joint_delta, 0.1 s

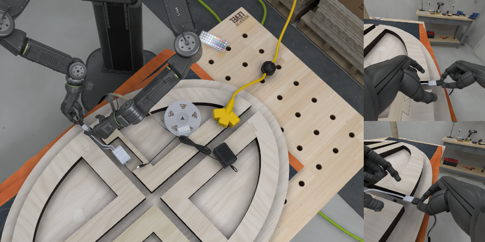R joints 95 24 -125 109 -148 72 -14, 557 -63 59, 39 40 -83, 70 -71 -1, 0, tips 13 30 104, 13 49 105, 6 38 53, -9 37 47, -19 35 43. L joints 83 27 -101 70 131 -37 5, 587 -6 101, -42 -55 -72, -86 50 11, 38, tips 12 -5 105, 12 -74 105, 6 -36 63, -8 -34 55, -18 -33 50. Torso joints 810. Camera 1196 257 1643, -39 4 -92, -5 100 6

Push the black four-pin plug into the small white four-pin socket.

R488500498490491492506501t502508498i501492497m500500500r500500500l500500500 L570555414576428593649503t500501500i500499500m500500500r500500500l500500499
